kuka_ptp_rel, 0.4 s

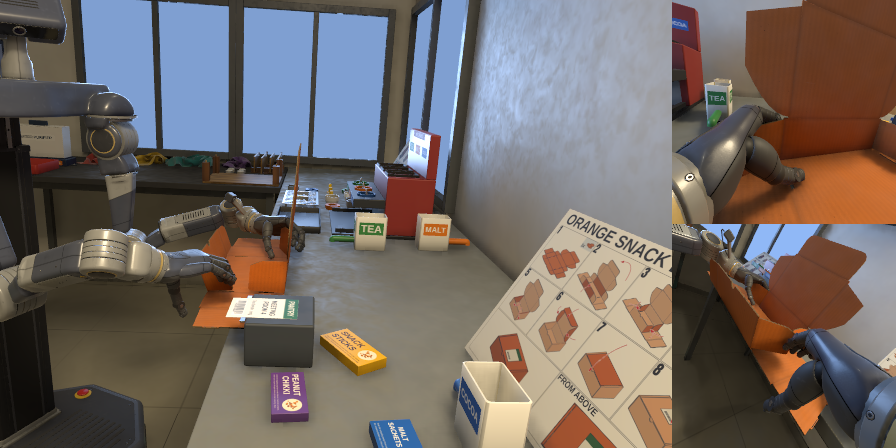R joints 1 37 4 75 59 -89 -61, 559 -41 811, 10 46 -88, 32 83 46, 87, tips 15 -5 124, 21 97 126, 4 99 125, -12 99 122, -28 99 105. L joints 18 10 17 96 62 -52 -16, 563 306 813, 63 -56 -53, -78 -45 -45, 51, tips 19 -3 125, 26 -66 125, 4 -71 125, -12 -73 122, -27 -78 109. Torso joints 440. Base. Camera 1125 -782 1204, -35 90 -25, 92 38 6

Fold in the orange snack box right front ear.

R: PTP_REL {A1 -4.91, A2 1.90, A3 -3.01, A4 0.63, A5 -2.58, A6 -0.18, A7 7.74}
R: GRIP(88.6)
R: SET_index({index_x 0.3, index_y 1.3, index_z 0.4})
L: PTP_REL {A1 0.01, A2 -0.03, A3 0.01, A4 0.06, A5 0.02, A6 -0.01, A7 0.00}
L: GRIP(49.6)
